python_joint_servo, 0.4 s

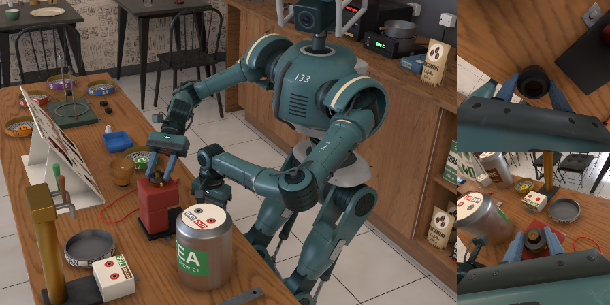R joints 56 31 -61 108 -136 56 25, 542 -1 177, 58 57 -58, 69 -72 -1, 42. L joints 70 26 -90 102 -110 85 105, 406 58 23, 0 0 -100, 47 -88 0, 60. Torso joints 388. Base. Camera 961 1170 934, -42 -77 -49, -88 47 1
right.servo_j([0.985, 0.546, -1.066, 1.879, -2.368, 0.976, 0.437])
right.gripper.move(0.042)
left.servo_j([1.217, 0.447, -1.573, 1.772, -1.913, 1.483, 1.834])
left.gripper.move(0.060)
torso.move(0.388)
base.move(0.000, 0.000, 0.000)

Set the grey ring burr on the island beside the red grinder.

right.servo_j([0.986, 0.546, -1.066, 1.880, -2.368, 0.977, 0.437])
right.gripper.move(0.033)
left.servo_j([1.210, 0.454, -1.578, 1.780, -1.927, 1.470, 1.838])
left.gripper.move(0.082)
